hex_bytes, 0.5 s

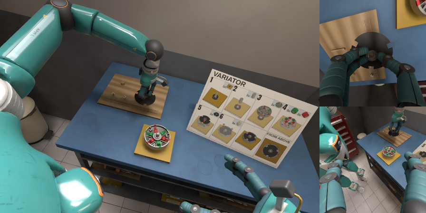R 157 356 119, -58 50 64, 76 5 65, 126, tips 0 -75 146, 12 74 147, -12 74 147. L 15 565 558, -4 100 7, -45 4 -89, 18, tips 0 18 145, 12 -17 146, -12 -18 147. Base. Camera 687, 10 75 66, 99 -14 0

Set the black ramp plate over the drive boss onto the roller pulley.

800800800800800800000800800800800800800800800800B04AF773F80E870A29FA3800800800800800800800800800800800800
